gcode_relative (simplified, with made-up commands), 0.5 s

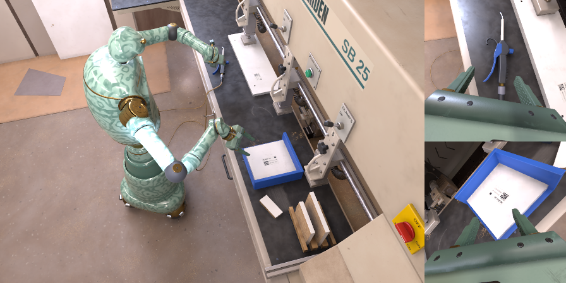R 548 -378 1014, 69 -25 -68, -53 -81 -24, 72. L 540 258 995, 25 52 -82, 90 -43 0, 85. Base. Camera 212 -1251 2379, 10 57 -82, 97 -23 -4

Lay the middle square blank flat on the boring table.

T1 G91 G1 X-5.1 Y-3.6 Z79.2 A20.1 B12.9 C-12.9 S55.6
